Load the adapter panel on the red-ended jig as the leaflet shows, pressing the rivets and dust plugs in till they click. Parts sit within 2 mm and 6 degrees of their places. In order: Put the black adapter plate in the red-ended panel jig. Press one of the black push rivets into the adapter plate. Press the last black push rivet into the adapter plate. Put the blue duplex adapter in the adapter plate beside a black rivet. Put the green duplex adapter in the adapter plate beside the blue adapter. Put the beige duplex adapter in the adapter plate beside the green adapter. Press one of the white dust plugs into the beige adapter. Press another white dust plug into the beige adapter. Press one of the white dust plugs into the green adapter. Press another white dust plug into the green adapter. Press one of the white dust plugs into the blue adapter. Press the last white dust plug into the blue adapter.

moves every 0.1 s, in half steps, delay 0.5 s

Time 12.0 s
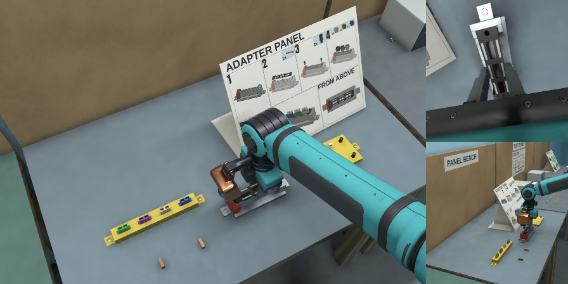C555 R528729374500600500546500411028

hold
hold
R502502498500498500515
R502498498500498500510
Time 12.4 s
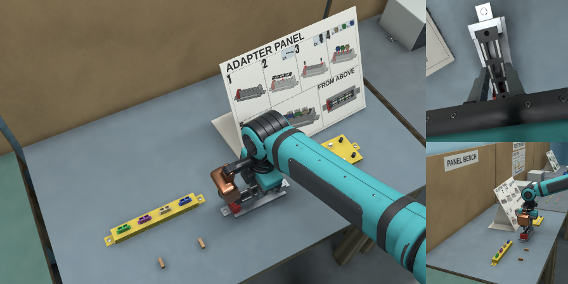C555 R528731374500600500546500411028

R502490500
R504480501500500502500
R523474512511500506500
R547470526523500512484
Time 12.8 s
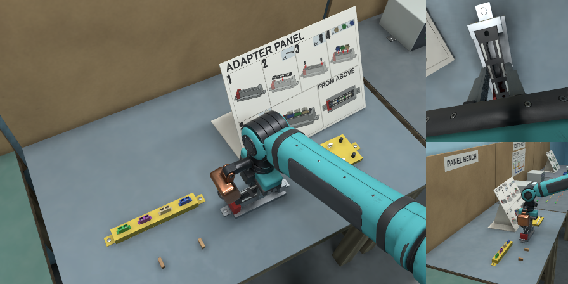C555 R528732373500600500546500411043

R576472539533500516500
R596476549537502516500
R610486557541502513500
R615490560540502509500
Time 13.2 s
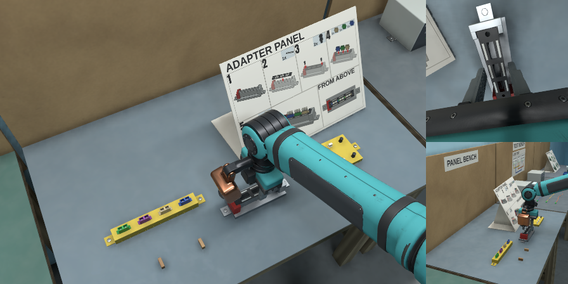C555 R530729375498600503546504411027

R618496558535502504500
R620498553526502497500
R621502551513502492500
R620506547500502488500
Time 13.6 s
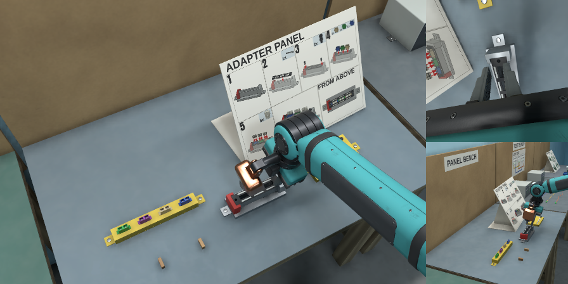C555 R544726382489597521545524414022

R622510545485502484500
R619514541473502485500
R615518538463502486500
R603520532459502489500
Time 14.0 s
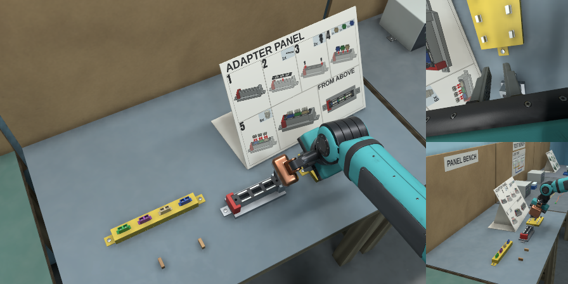C555 R564726392488592537544538418022

R581522522458502493500
R555520510460500495500
R529514503471500497500
R512506500
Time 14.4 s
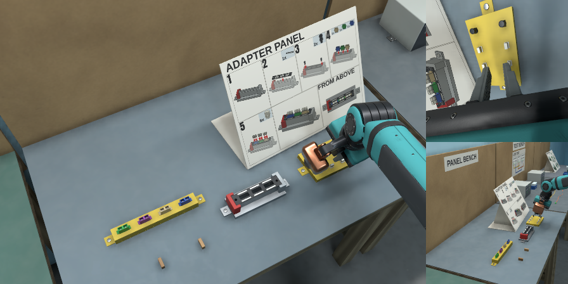C555 R586728401497598521546520413022

hold
hold
hold
hold
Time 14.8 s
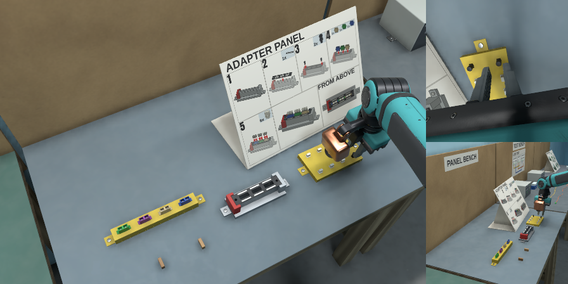C555 R595732403499600501546501411022

hold
R498498498
hold
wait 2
R499510496
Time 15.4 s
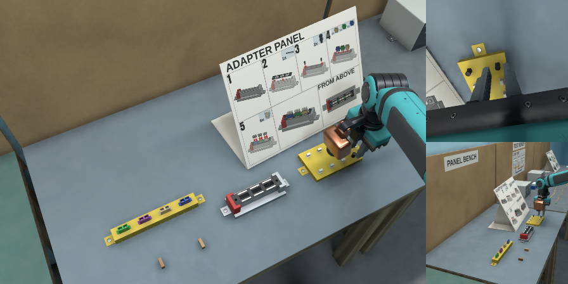C555 R596732403499600500546500411022

R501522494
R501524494
R501518496
R500510498
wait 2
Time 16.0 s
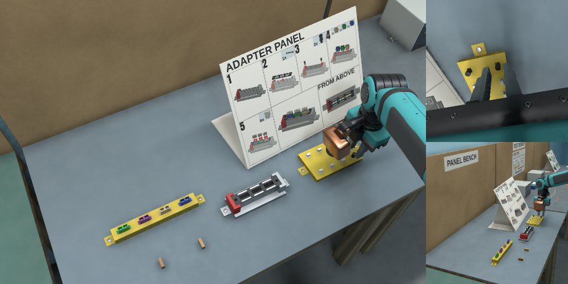C555 R595734403499600500546500411022

R500496498500500498478
hold
hold
hold
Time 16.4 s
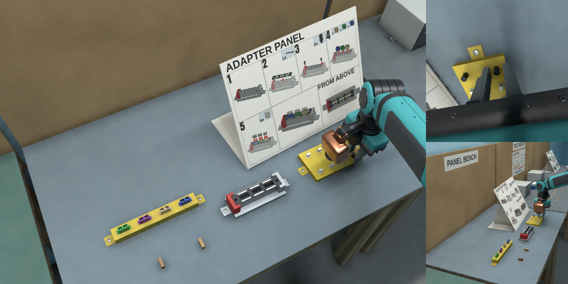C555 R596737403499600500546500411022

hold
hold
R500484498
R497468496
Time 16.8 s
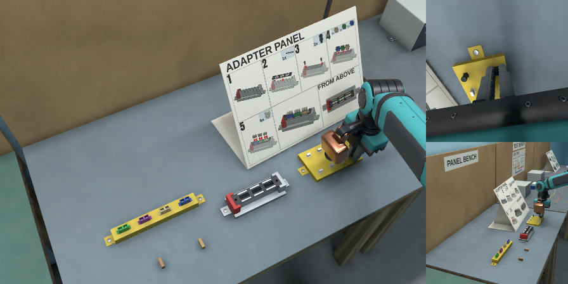C555 R596736403500600499546499411008

R482454491
R460448483
R432452472
R410458462
R396468456
R390478453500500502500
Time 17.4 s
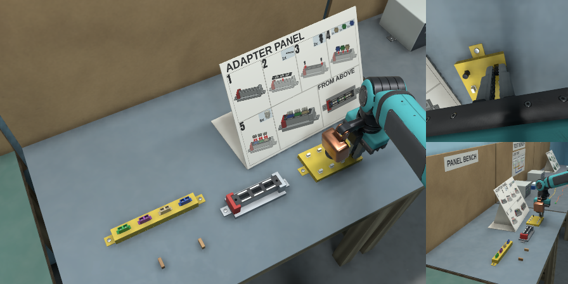C555 R595732403500600499546499411008

R388484453
R385490452
R385494452
R387498451
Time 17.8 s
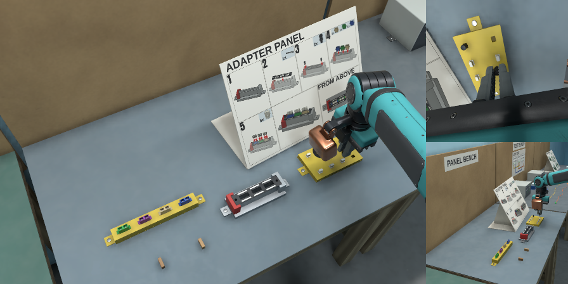C555 R581725397501600500546499411008

R392504455
R403508459
R425514467
R449516477
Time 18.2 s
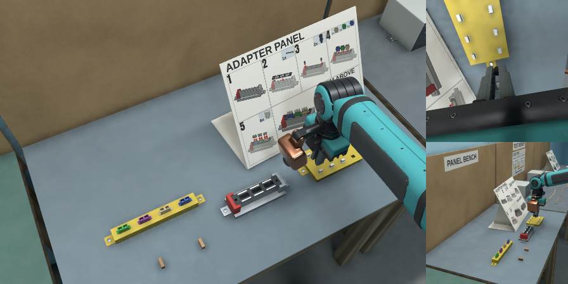C555 R559723388501600500546500411008

R473512487
hold
hold
hold
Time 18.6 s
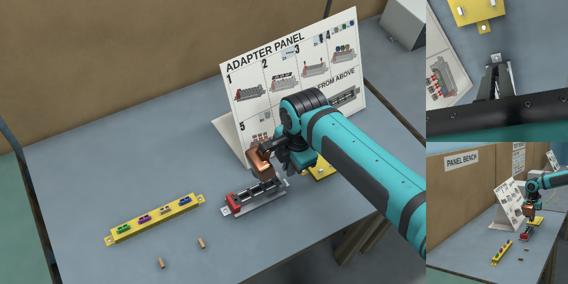C555 R545724382501600500546500411008

hold
hold
hold
hold
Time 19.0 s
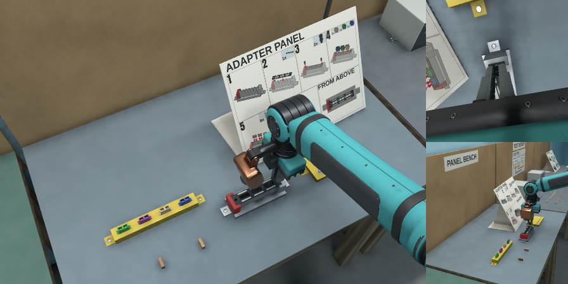C555 R541726380500600500546500411008

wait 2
R502500498
R502504498
R502508498
R502512498
R502512498
R502512500
R502512500
R502514500
R502514498
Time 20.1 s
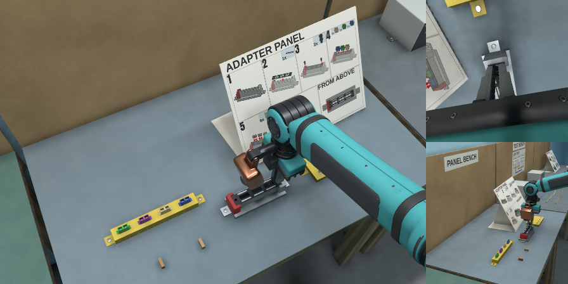C555 R541728380500600500546500411008

hold
R502498500
hold
hold
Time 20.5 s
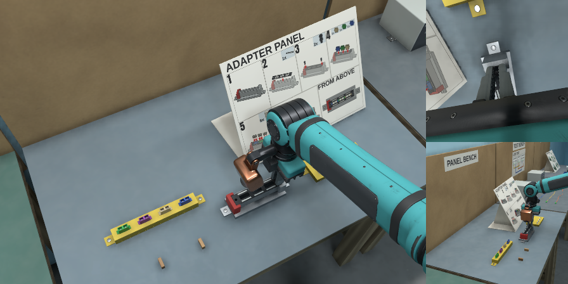C555 R541729380500600500546500411008

hold
hold
hold
R502498500500500500515
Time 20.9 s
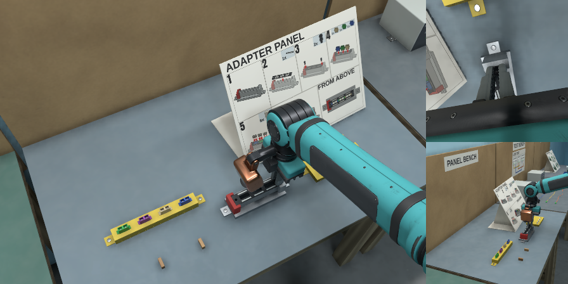C555 R541729380500600500546500411008

R502498500500500500510
hold
R502498498
R502490498
R502478498
R512470508509500502500
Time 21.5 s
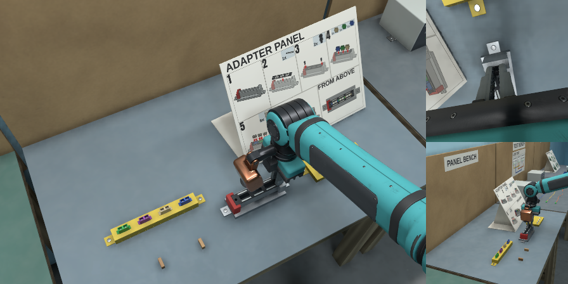C555 R542729380500600499546500411023

R529470525520500509500
R555474547531500513503
R577482563537500512500
R589490573540500509500
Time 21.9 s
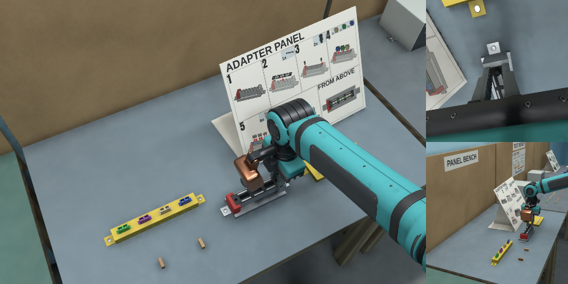C555 R542729380500600499546500411018

R596496578544500506500
R600500577539502503500
R601504575526502497500
R602508571507502493500
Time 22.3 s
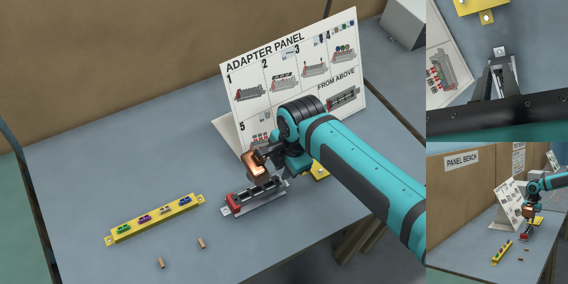C555 R547724386495599511545512412021

R602516567486502488500
R598520559470502489500
R593526554461500489500
R577526541460500491500
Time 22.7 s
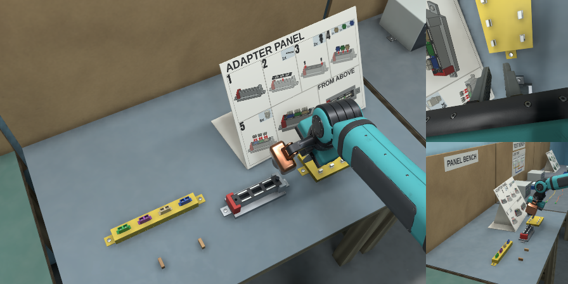C555 R565724401491593534544535417021

R555528524458500493500
R532522510464500494500
R517512503477500496500
hold
